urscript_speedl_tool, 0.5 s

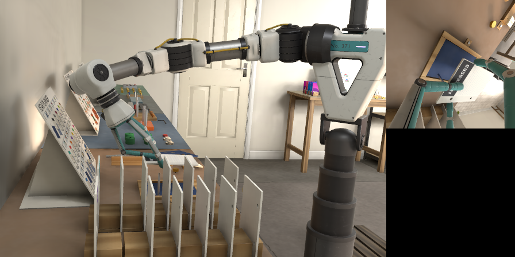R -107 336 1144, 53 84 11, 83 -54 16, 89, tips 0 24 184, 57 30 202, -56 30 202. Base. Camera 1222, 1 19 98, 100 -6 0

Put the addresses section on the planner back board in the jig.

speedl(in_tool([0.001, -0.002, 0.010, 0.01, 0.00, 0.01]), a=5)
rq_move(147)
set_thumb([0.000, 0.000, 0.000])
set_index([0.000, 0.000, 0.000])
set_middle([0.000, 0.000, 0.000])
set_base([0.000, 0.000, 0.000])
